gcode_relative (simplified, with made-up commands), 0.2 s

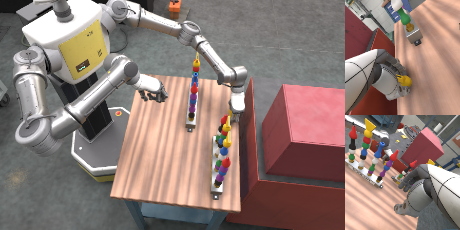R 513 4 322, 0 0 -100, 81 59 1, 41, tips 14 22 134, 26 80 135, 7 80 135, -11 44 71. L 752 335 19, 0 0 -100, -70 71 0, 25, tips 15 -29 134, 25 -70 135, 7 -70 135, -11 -44 70. Base. Camera 987 -465 1196, -34 43 -83, 78 62 0

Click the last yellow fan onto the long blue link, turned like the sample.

T1 G91 G1 X0.0 Y0.0 Z0.0 A0.0 B0.0 C0.0 S41.2
T2 G91 G1 X0.3 Y0.2 Z1.2 A0.0 B0.0 C-0.3 S9.2
T2 M100 (thumb) 0.0 -1.2 -0.2
T2 M100 (index) -0.2 1.0 -0.6
T2 M100 (middle) 0.0 1.0 -0.7
T2 M100 (ring) 0.0 0.5 -1.0
